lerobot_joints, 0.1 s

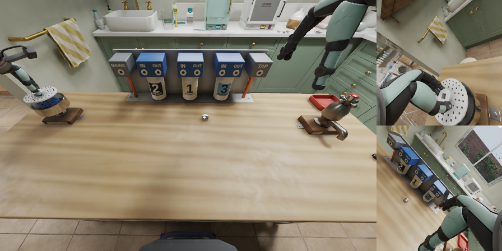R joints 128 82 -57 121 -125 125 -154, 441 -183 1127, 0 0 -100, 100 0 0, 81, tips 13 -10 103, 18 89 104, 3 90 105. L joints 76 89 -39 85 96 -107 96, 599 515 972, 0 0 -100, -67 -75 0, 25, tips 13 -18 104, 18 -57 105, 4 -55 106. Torso joints 125. Camera 234 1 1222, 64 0 -77, 0 -100 0
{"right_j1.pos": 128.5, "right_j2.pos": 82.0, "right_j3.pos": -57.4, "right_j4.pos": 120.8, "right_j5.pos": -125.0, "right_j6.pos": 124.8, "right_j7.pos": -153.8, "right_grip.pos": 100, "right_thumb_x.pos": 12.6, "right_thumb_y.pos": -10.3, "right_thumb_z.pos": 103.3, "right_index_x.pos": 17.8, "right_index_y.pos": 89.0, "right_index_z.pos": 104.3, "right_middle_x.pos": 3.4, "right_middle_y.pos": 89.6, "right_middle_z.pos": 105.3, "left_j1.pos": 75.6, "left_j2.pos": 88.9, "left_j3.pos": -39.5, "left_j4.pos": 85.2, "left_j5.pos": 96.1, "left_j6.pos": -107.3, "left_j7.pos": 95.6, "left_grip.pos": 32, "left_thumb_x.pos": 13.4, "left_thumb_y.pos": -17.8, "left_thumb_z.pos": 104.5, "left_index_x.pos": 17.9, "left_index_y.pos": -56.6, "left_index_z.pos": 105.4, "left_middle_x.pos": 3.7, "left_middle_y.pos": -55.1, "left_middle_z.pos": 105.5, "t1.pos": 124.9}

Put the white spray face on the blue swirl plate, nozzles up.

{"right_j1.pos": 128.5, "right_j2.pos": 82.0, "right_j3.pos": -57.4, "right_j4.pos": 120.8, "right_j5.pos": -125.0, "right_j6.pos": 124.8, "right_j7.pos": -153.8, "right_grip.pos": 100, "right_thumb_x.pos": 12.6, "right_thumb_y.pos": -10.3, "right_thumb_z.pos": 103.3, "right_index_x.pos": 17.8, "right_index_y.pos": 89.0, "right_index_z.pos": 104.3, "right_middle_x.pos": 3.4, "right_middle_y.pos": 89.6, "right_middle_z.pos": 105.3, "left_j1.pos": 74.8, "left_j2.pos": 88.9, "left_j3.pos": -39.6, "left_j4.pos": 85.5, "left_j5.pos": 95.6, "left_j6.pos": -106.6, "left_j7.pos": 95.8, "left_grip.pos": 12, "left_thumb_x.pos": 15.0, "left_thumb_y.pos": -32.1, "left_thumb_z.pos": 101.4, "left_index_x.pos": 17.6, "left_index_y.pos": -47.2, "left_index_z.pos": 103.2, "left_middle_x.pos": 4.0, "left_middle_y.pos": -50.8, "left_middle_z.pos": 104.1, "t1.pos": 124.9}
